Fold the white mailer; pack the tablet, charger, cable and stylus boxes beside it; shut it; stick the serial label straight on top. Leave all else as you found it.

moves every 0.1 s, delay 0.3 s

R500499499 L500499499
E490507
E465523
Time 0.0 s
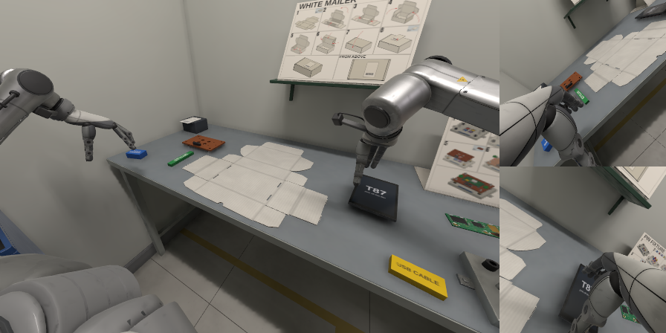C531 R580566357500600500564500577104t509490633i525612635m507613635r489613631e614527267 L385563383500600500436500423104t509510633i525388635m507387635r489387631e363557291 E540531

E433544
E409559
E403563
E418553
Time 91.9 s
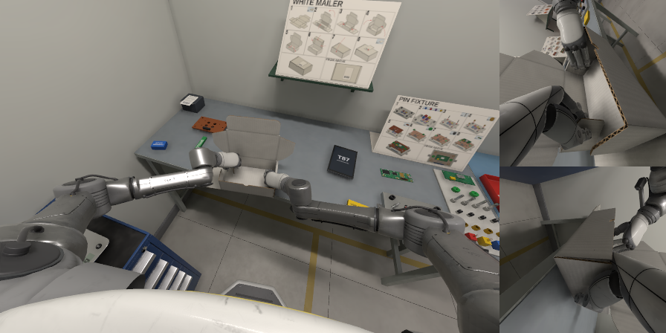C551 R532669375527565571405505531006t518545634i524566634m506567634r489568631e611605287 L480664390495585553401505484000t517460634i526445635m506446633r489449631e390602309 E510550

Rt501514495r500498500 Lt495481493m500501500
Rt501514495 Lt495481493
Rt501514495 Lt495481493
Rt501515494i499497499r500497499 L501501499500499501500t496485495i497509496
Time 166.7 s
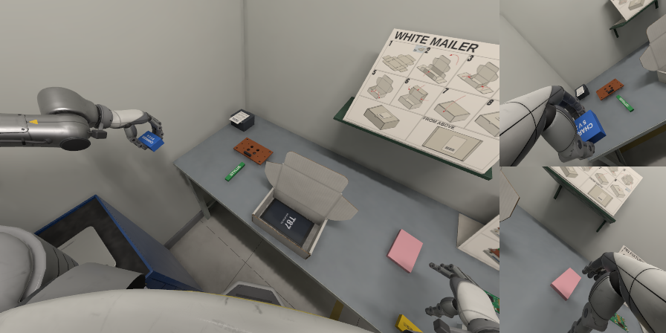C551 R630649263515597521555474579104t509491633i524612635m506612636r489613631e650542192 L417604367507599511442513420043t513482634i525423635m506423635r489423632e355519274 E510550

L550521483t499473494
L549520482t499473494
L549520483t499473494
L549520483t499473494e519531540
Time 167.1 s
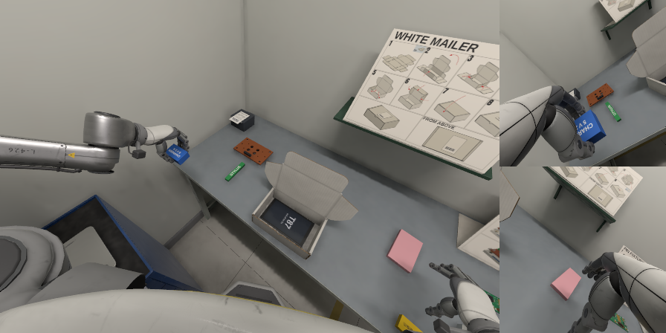C551 R630649263515597521555474579104t509491633i524612635m506612636r489613631e650542192 L442615359508599511442514420043t513482634i525423635m506423635r489423632e357529290 E510550

L549520483t499473494e524531542
L549520483t499473494
L549521483t499473494
L549520483t499473494
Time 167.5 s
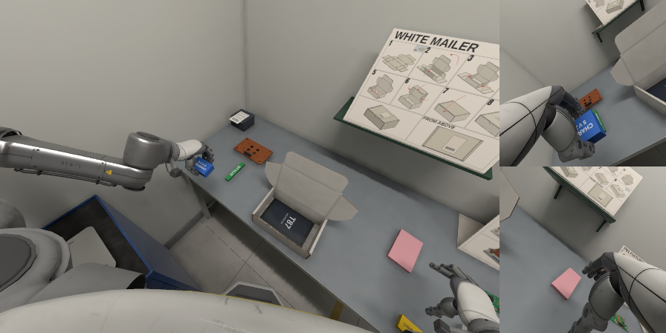C551 R630649263515597521555474579104t509491633i524612635m506612636r489613631e650542192 L461622353508599511442514420043t513482634i525423635m506423635r489423632e363539302 E510550

L548520483t499473494e542539534
L548520483t499473494e544543528
L548520483t499473494e547544523
L548520482t499473494e551540520
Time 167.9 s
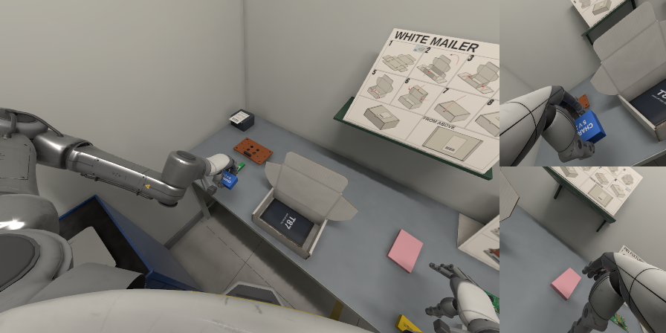C551 R630649263515597521555474579104t509491633i524612635m506612636r489613631e650542192 L483632345508599511442514420043t513482634i525423635m506423635r489423632e377557319 E510550

L548520483t499473494e552537516
L548520483t499473494e553535511
L548520483t499473494e553532507
L548520483t499473494e553530503
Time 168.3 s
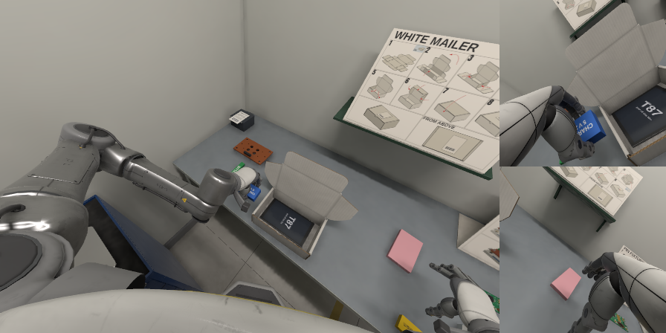C551 R630649263515597521555474579104t509491633i524612635m506612636r489613631e650542192 L505641338508599511442514420043t513482634i525423635m506423635r489423632e398575330 E510550

L540516486t499473494e544523500
L520508492t499473494e523511499
Lt499473494
Lt498473494
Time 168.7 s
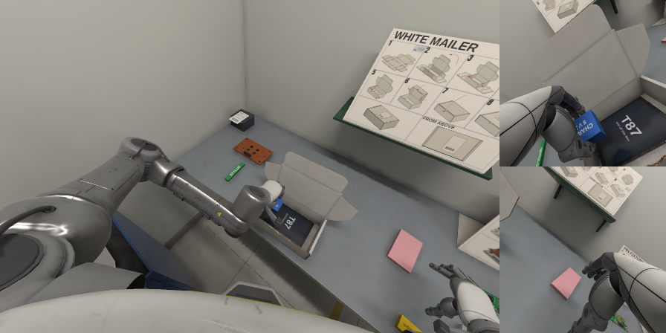C551 R630649263514597521555474579104t509491633i524612635m506612636r489613631e649542192 L528652331508599511442513420043t513482634i525423635m506423635r489423632e426592333 E510550

Lt498473494
Lt498473494
Lt498473494
Lt498473494
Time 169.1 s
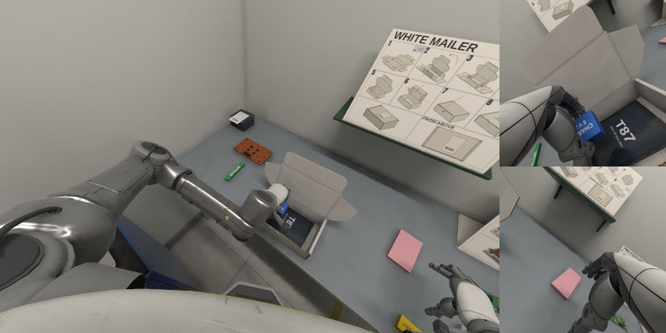C551 R630649263515597521555474579104t509491633i524612635m506612636r489613631e649542192 L529652330508599511442514420043t513482634i525423635m506423635r489423632e427593333 E510550

Lt498473494
L498499500t498473494
Lt498473494
Lt498473494
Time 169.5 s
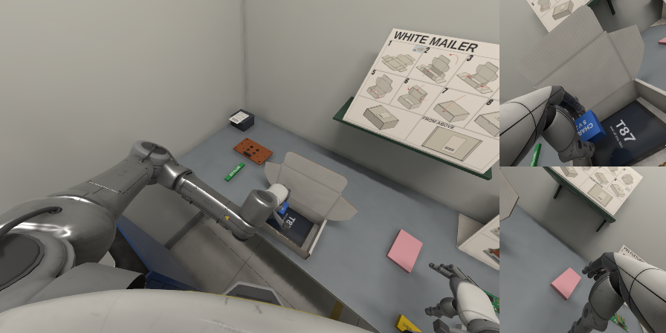C551 R630649263514597521555474579104t509491633i524612635m506612636r489613631e649542192 L529652330508599511442514420043t513482634i525423635m506423635r489423632e427593333 E510550

Lt498473494r500505498
Lt498473494
Lt498473494
L503508504t498473494r500504499
